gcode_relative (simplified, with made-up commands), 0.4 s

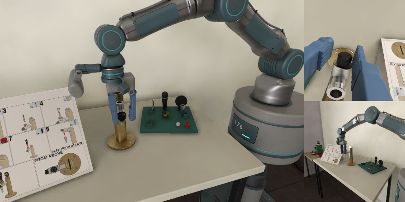R 747 5 190, 1 1 -100, 100 -9 1, 36. Base. Camera 823 519 497, -32 -84 -43, -93 36 -2

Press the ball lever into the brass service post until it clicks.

G91 G1 X-4.2 Y3.1 Z34.2 A0.0 B0.1 C0.5 S20.1
